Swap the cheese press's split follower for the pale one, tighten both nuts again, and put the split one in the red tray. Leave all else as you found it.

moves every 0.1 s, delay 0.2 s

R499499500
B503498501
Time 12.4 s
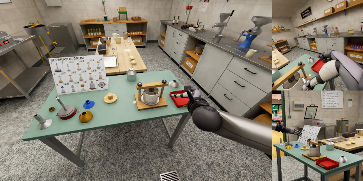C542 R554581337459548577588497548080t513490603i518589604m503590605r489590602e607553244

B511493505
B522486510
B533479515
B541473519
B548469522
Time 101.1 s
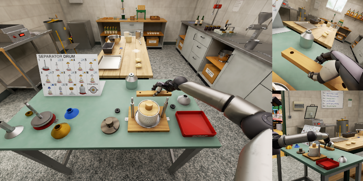C542 R530606367453588499496500600029t513518605i520560605m504560605r492534549e592561282

R490445466
R490445466r500501500
R489448466
R489463466499500500500
R489483468499501500500
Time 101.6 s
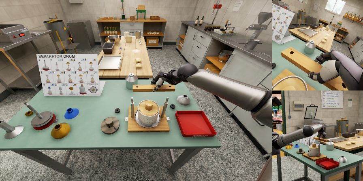C542 R525584353453588500498499600029t513518605i520560605m504560605r492535547e596550272

R491508472e508499488
R493524478
R496528486
R499522493
R500512498
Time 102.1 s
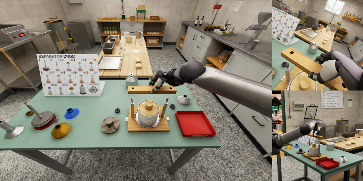C542 R520583340453588500499499600029t513518605i520560605m504560605r492536547e599550267

hold
hold
hold
R502501502499500501500
R502502502
R502505502499499501500
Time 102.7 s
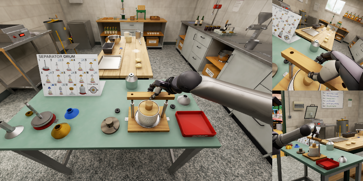C542 R520586339453588499499500600029t513518605i520560605m504560605r492536547e600550267

R501508502499499501500
R501512502499499501500
R501514501
R501516501
R501517501
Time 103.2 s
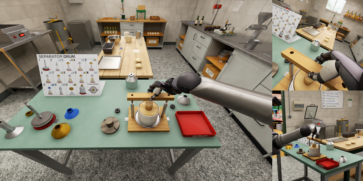C542 R520589339452588498498501600029t513518605i520560605m504560605r492536547e600552267

R501517501
R501516501
R502513501
R502509501
hold
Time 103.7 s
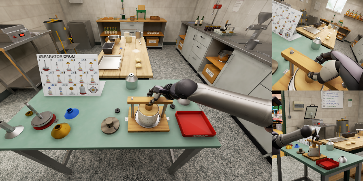C542 R520596339452588498497501600029t513518605i520560605m504560605r492536547e600553268

R501502501
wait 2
Rt502530489i498484495m500485495
Rt500511498i499494499m500495499
Rt500499500i500501500m500501500
Rt500498500i500502500m500502500
Rt500497500i500503500m500503500
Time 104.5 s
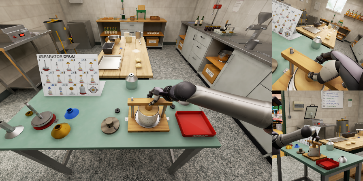C542 R520597339452588498498501600033t513516605i520562605m504562606r492536547e600553268

Rt500497500i500504500m500504500
Rt500490500i500511500m500511500r500499504
Rt500492500i500507500m501507500
Rt500495500r500499505
Rt500499500r500499505
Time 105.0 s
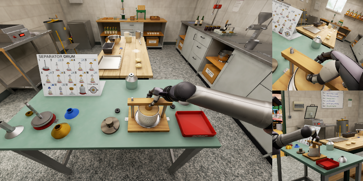C542 R520597339452588498498501600050t513508605i520571606m504571606r492535550e600554268

Rt500501500
R501497502
R502490502500499500500
R502478502501498499500
R504468503502496497500e499492496
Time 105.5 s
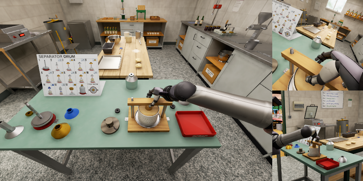C542 R520595339452588498497501600050t513508605i520571605m505571606r492534555e600553268

R512465507504493494500
R523468513505490492500
R538479521506488491500
R549489526506487490500
R556498530505486490500
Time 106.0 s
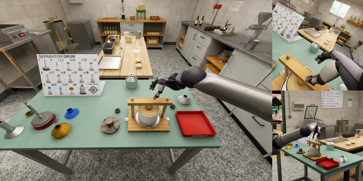C542 R529582344462592498484495599050t513508605i520571605m505571606r492534555e601552266

R557504530505486490500
R551515528505486490500
R544527524505486489500e502515506
R534542519504486489500e502518507
R527553515504486489500e502519507
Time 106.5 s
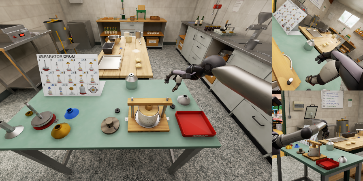C542 R550586354475597499465492593050t513508605i520571605m505571606r492534555e602557268

R522561513503486489500e500519509
R520563512503486489500e499519509
R519563511502486489500e497519511
R518558510502487490500
R514546508501490492500
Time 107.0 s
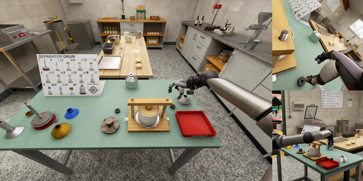C542 R560611360491600500444496583050t513508605i520571605m505571606r492534555e601566272

R510533507501493495500
R506518504500496497500
R504509503
hold
hold
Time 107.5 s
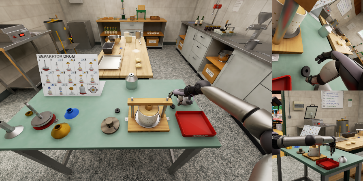C542 R565624362500600500435500576050t513508605i520571605m505571606r492534555e599570276

hold
R501504502
R501508502
R502515501
R502520501
R502523501
R501523502
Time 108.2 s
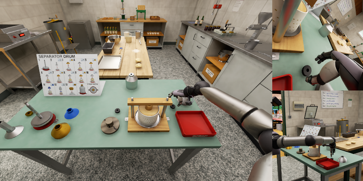C542 R565627362500600500435500576050t513508605i520571605m505571606r492534555e599572276

R501519502
R501514501
hold
R501504501
hold
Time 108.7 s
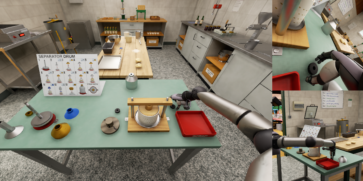C542 R565635362500600500436500576050t513508605i520571605m505571606r492534555e599574277

hold
hold
Rt500504500i500495500m500495500
hold
Rt500504500i500495500m500494500
Rt500504500i500495500m500494500
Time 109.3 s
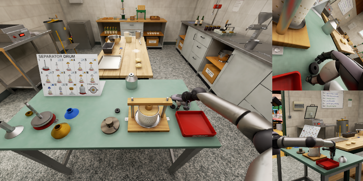C542 R565635362500600500435500576043t513511605i520567605m505567606r492534555e599574277

Rt500504500i500495500m500494500
Rt500504500i500495500m500494500
Rt500504500i500494500m500494500
Rt500505500i500494500m500494500
Rt500505500i500494500m500496500
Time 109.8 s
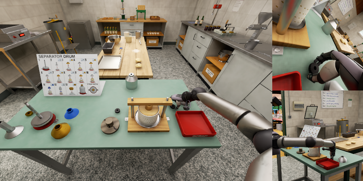C542 R565635362500600500435500576031t513515605i520560606m505559606r492534555e599574277

Rt500500499i500494500m500500499
Rt500505499i500498499m500497498
Rt500510498i499497499m500495498r500500498
Rt501510499i499499499m500496499
Ri499497499m500496499r500500497
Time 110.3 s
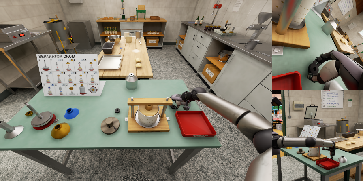C542 R565635362500600500435500576028t513516605i520556606m505557605r492534554e599574277

R502500502t501509499m500495499
R502496502r500500498
R501488501500499500500r500500498
R499478499500498500500
R496467496500496500500t500509498m500495498r500500498e505488492
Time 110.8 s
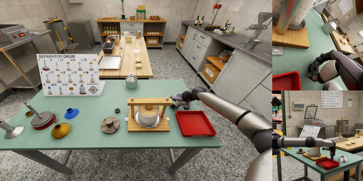C542 R565632362500600500435500576028t513516605i520557605m505557606r492534551e599574277

R492457492500494500500e506486490
R488449489500491500500
R486444487500490500500r500501499
R485442485500488500500
R485442484499488500500t500510498i500496499r500501499
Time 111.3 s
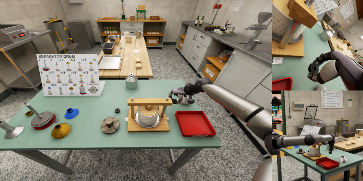C542 R560611357500600501427500568027t513517604i520557605m505557605r492534549e601567274

R485442484499488500500t500512498i499495499m500494498r500501499
R484442485499488500500t500513498
R484443485500488500500m500493498r499501499e494482500
R484446484500488500500t500509499i500496499m500495499
R483460482499488501500
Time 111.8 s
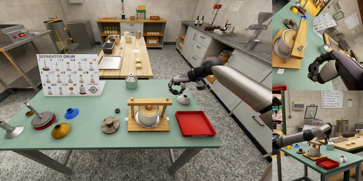C542 R553585350500600501416500554027t513517605i520557605m505557606r491536548e599558272

R480480480499488500500
R480503480499489500500t501509498
R482522482500491500500
R486529486500494501500
R492525492500496501500
